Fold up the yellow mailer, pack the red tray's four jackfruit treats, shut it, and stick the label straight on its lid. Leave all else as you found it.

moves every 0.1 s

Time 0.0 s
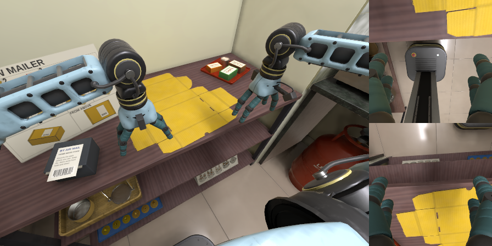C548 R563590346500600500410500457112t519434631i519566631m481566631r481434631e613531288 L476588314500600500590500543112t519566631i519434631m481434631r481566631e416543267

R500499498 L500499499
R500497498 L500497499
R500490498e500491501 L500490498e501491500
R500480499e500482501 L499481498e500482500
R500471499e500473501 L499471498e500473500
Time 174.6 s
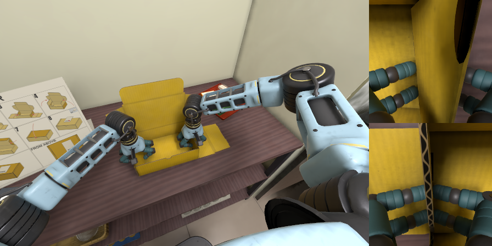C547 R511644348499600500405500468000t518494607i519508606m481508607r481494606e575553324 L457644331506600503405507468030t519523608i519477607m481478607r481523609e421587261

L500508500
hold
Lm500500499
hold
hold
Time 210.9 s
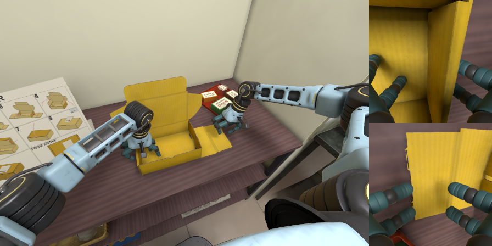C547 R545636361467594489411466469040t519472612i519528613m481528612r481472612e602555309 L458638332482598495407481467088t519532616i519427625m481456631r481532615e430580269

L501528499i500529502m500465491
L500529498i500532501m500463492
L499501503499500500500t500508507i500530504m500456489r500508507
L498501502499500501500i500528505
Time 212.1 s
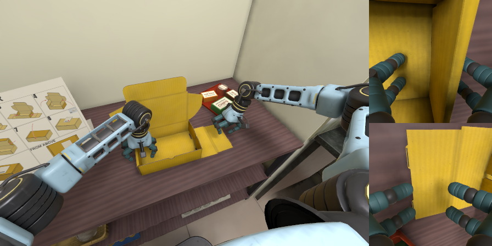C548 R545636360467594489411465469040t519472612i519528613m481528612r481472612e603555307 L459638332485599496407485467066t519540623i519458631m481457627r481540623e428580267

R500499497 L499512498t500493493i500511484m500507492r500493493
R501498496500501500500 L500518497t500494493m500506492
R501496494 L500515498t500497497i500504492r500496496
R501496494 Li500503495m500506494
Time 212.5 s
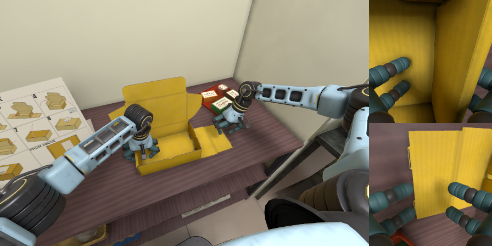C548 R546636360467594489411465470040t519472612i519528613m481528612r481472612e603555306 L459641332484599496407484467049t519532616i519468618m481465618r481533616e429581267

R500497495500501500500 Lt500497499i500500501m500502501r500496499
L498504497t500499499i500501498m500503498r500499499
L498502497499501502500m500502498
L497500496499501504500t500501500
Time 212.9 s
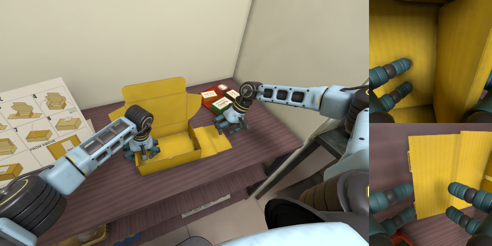C548 R546635359467594489411465471040t519472612i519528613m481528612r481472612e604555306 L459642331484599496407484467046t519530615i519469615m481468615r481530615e429581267

L497496496498501505500m500502498
L498493495498501505500m500501500
L499492496498502505500m500499500
L499493496498502504500m500499501
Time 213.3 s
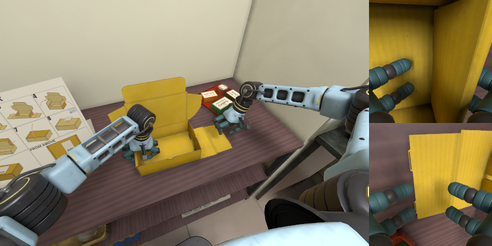C548 R546635359467594489411465471040t519472612i519528613m481528612r481472612e604555305 L458641330480598494408479468046t519531615i519469614m481470614r481531615e431580268

hold
hold
hold
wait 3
R500498497 L499500497
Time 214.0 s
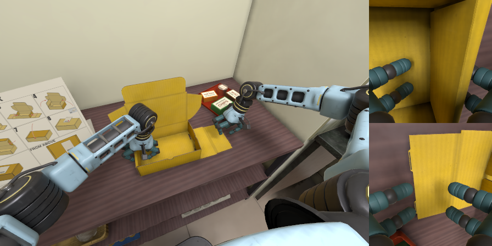C548 R546635359467594489411465471040t519472612i519528613m481528612r481472612e604555306 L458640330477597493408476470046t519531615i519469614m481469615r481531615e431579268

R501498497
hold
hold
hold
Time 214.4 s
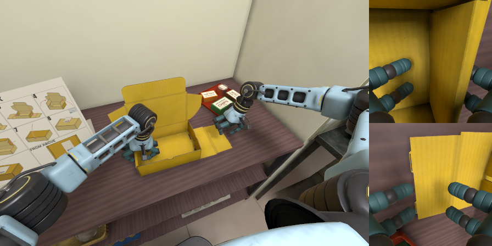C548 R546635358467594489411465471040t519472612i519528613m481528612r481472612e605555305 L458640330477597493408476470046t519531615i519469614m481469615r481531615e431580268

L500503499500500499500
L500507500500500498500
L501511501
L501512502501499497500
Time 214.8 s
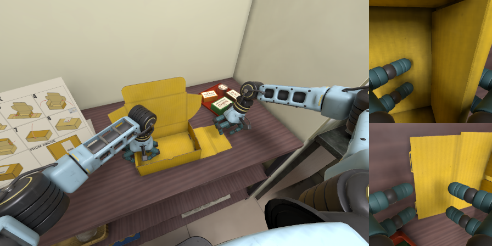C548 R546635358467594489411465471040t519472612i519528613m481528612r481472612e605555305 L458642330479597493407477470045t519531615i519470614m481470614r481531615e431580268

L501511501
L499510500i500498501m500498501
L498509500i500496502m500496502
Li500495503m500495503
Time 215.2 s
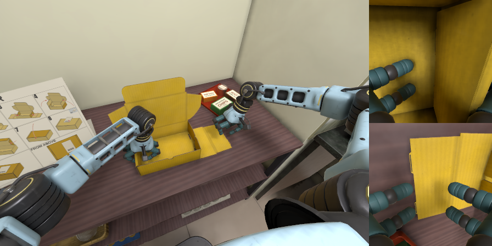C547 R546635359467594490411465471040t519472612i519528613m481528612r481472612e604555306 L459643331481598494407480469043t519531615i519472612m481472613r481531615e431581269

Li500494504
R499500500 Li500493504m500493504
hold
Li500492505m500492505
R499502500 L498509500i500491505m500491505
R498506500 L498511500i500490505
R498512500500500499500 Li500489505m500490505
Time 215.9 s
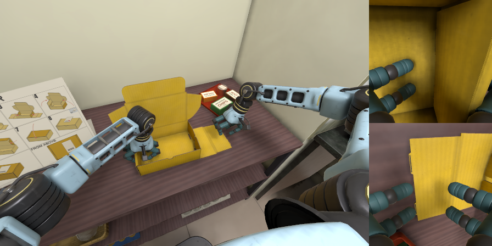C547 R546636359467594490411465471040t519472612i519528613m481528612r481472612e604555307 L459643332482598494407481469043t519531615i519473613m481472613r481531615e431581269

R498516501 Li500489506m500489505
R497517501 Li500488506m500488506
R497516502 Li500487506m500487506
R495513500 Li500486506m500486506r500501500
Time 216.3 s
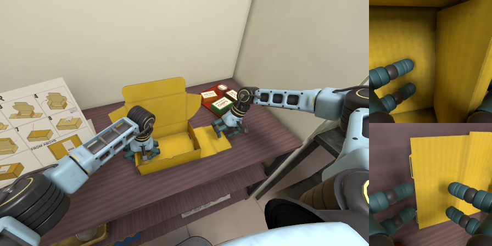C547 R545641359468594489411466471040t519472612i519528613m481528612r481472612e602556309 L459643332482598494407481469043t519531615i519473613m481472613r481531615e431581269

R493509499 Li500485506m500485506
R491504498 Li500484506
R490502498 Lm500484506
R491500498 L498512500i500483506m500483506
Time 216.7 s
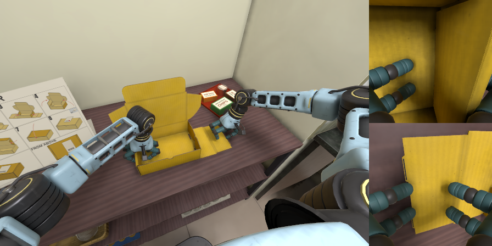C547 R543642359468594490410466471040t519472612i519528613m481528612r481472612e601557310 L459643332482598494407481469043t519531615i519472614m481472614r481531615e431581269

R493498499t500499501 Li500482506m500482506
R492494499 Li500481506
R492487499 Lm500481506
R489480498t500501499r500501499 Li500480507m500480506
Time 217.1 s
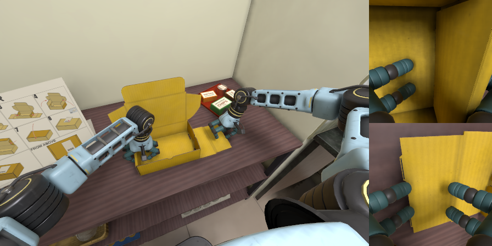C547 R542640358468594490410467471042t519470614i519528613m481528612r481470614e601556309 L458643332482598495407481469043t519531615i519472614m481472614r481531615e430581269

R486475497 Li500479507m500479506
R481473495t500502499i500497499m500497499r500503499 Li500478507
R476475494t500504499i500494498m500494498r500506498 Lm500478505
R471479492 Li500477506m500478505r500500499
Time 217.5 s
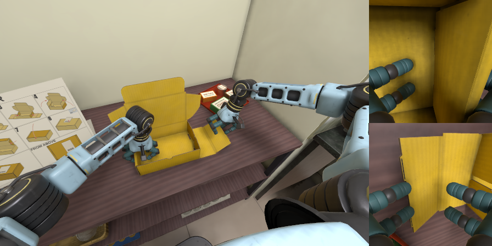C547 R539631357469595490410468471039t519470614i519525612m481525611r481470614e602554309 L458643332482598495407481469043t519531615i519472614m481471614r481531615e429581269

R467484491 L499513500i500477506m500477505r500499500
R466490491t500505497r500507497 Li500476505m500477505r500500501
R467496491t500503499i500501500m500501500r500505498 Lm500477505r500501500
R474501493m500502501r500502500 Li500477505
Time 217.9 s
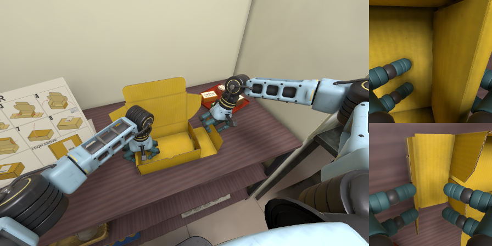C547 R531626355469595490410468471030t519476610i519523611m481523611r481476610e601553311 L458642332483598495407482469046t519531615i519470615m481469615r481531615e430581270

R484503497t500498502i500503501m500503501r500499502
Rt500496502r500497502
R497504501t500496503i500503501m500502501
Rm500502501
Rr500496503
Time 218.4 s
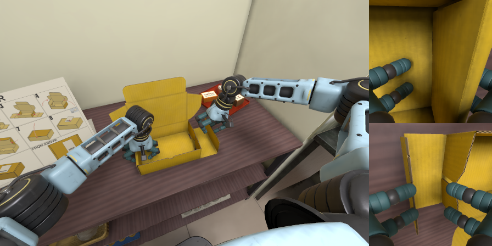C547 R527626354469594490410467471033t519476610i519526612m481525612r481476610e600553312 L458642332483598495407482469046t519531615i519469615m481469615r481531615e430581269

R500505502t500496502
R508507504m500501500
R516509507
R525512510r500497502
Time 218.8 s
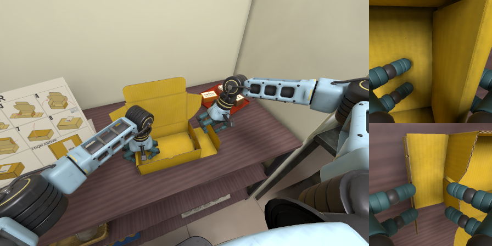C547 R529626354468594490410467471035t519476610i519526612m481527612r481476610e601553311 L458642332483598495407482469046t519531615i519469615m481469615r481531615e431581270

R529515511i500501500e509501493
R531516512
R530517511 L501514501498500503500i500477504
R524521509
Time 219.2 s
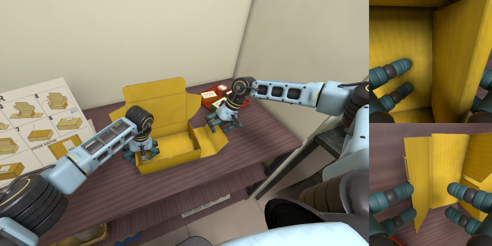C547 R538630357468594490411466471038t519473612i519527612m481527612r481473612e603554309 L458642332483598495406482469046t519531615i519469615m481469615r481531615e430581269

R517523507500500501500t500499501i500501501m500501500r500499501
R502523502499500502500
R489519499499500504500
R480515496497500508500
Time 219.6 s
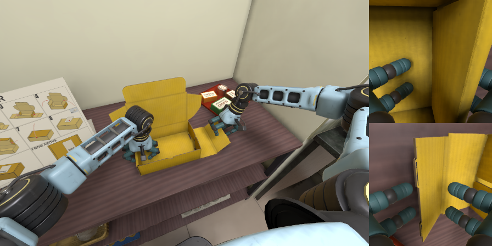C547 R541636358466593489411464471040t519472612i519528613m481528612r481472613e603556309 L458642332483598495406482470046t519531615i519469615m481469615r481531615e430581269

R476511495496501512500
R474501493496501511500
R472490493498500506500
R471479493501500497500
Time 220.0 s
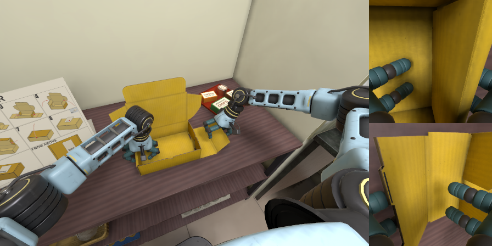C547 R533637355456589486415454473040t519472612i519528613m481528612r481472613e601557310 L458642332483598495406482470046t519531615i519469615m481469615r481531615e430581269

R469473492503500489500
R467471491505500483500e484483514 Le510503502
R465472491506500482500e477480518
R463476491505500484500
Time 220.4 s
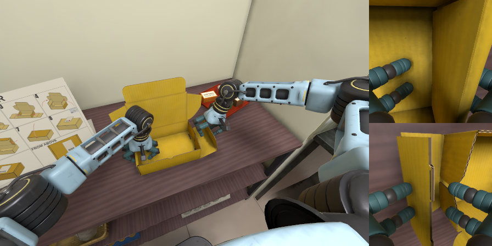C547 R523628352469595490410468471041t519471613i519528613m481528612r481471613e597552314 L458642332483598495406482470046t519531615i519469615m481469615r481531615e430581269

R461480490504500487500r500501499
R459485489503500490500
R459490489
R460493489500500500500
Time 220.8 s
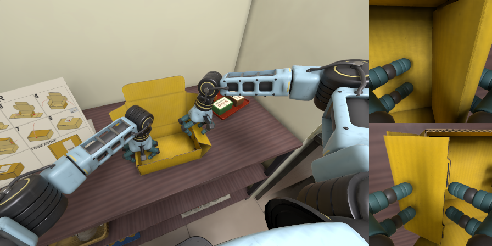C547 R513622349481598494407480470041t519471613i519528613m481528612r481472612e588548320 L458642332483598495406482470046t519531615i519469615m481469615r481531615e430581269

R463495490498500507500
R468498492495500514500
R473501493494500518500
R478509495495500515500
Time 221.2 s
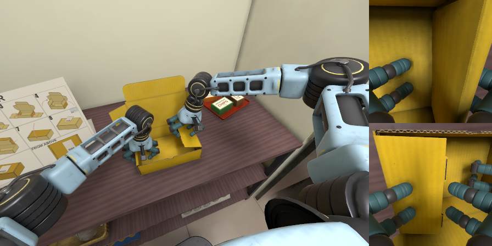C547 R502620345474596492408473470040t519472612i519528613m481528612r481472612e584548322 L458642332483598495406483470046t519531615i519469615m481469615r481531615e430581269

R483517497497500508500
R489522499501500498500
R494523501503500491500
R498517502503500491500
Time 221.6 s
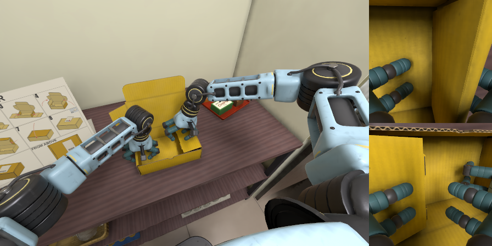C547 R496625343469595490410467471040t519472612i519528613m481528612r481472612e581551323 L458642332483598495406482470046t519531615i519469615m481469615r481531615e430581269

R500510502502500494500
hold
hold
hold
